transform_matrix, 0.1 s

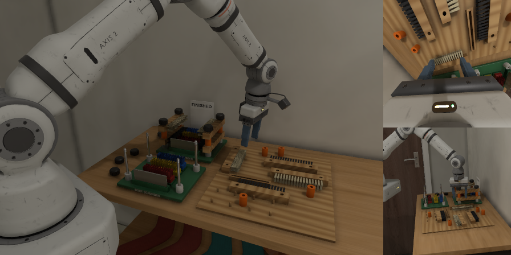R 677 -57 113, -1 10 -99, -99 -13 0, 64. Camera -41 -498 491, 66 65 -38, 69 -72 -2
matrix: 0.130 -0.991 -0.013 0.677 -0.986 -0.130 0.103 -0.057 -0.104 -0.001 -0.995 0.113; gripper: 0.064

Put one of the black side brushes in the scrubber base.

matrix: 0.267 -0.964 -0.006 0.718 -0.962 -0.267 0.056 -0.087 -0.056 -0.009 -0.998 0.085
